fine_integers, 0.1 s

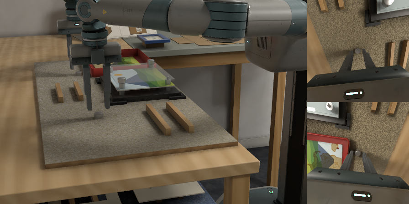R 721 -227 50, 0 0 -100, 100 0 0, 37. L 720 245 50, 0 0 -100, -100 0 0, 37. Base. Camera 882 1459 452, -24 -92 -31, -97 26 -1
72121,-22740,4996,-22182,-22207,-58,3746,72007,24522,4982,22227,-22198,14,3677,0,0,0

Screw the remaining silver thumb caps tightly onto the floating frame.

72175,-22805,3051,-22179,-22201,-58,3746,72076,24609,2978,22225,-22198,9,3677,-1,10,0
